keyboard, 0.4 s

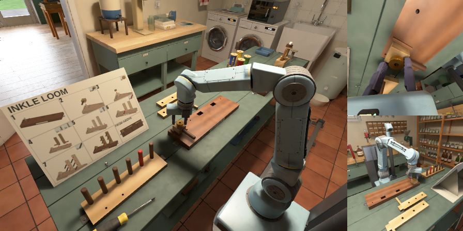R 71 518 571, 2 100 0, 100 -2 1, 40. Camera 601, 3 65 76, 100 -5 0

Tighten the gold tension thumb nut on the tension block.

> a3 s1 e6 x40
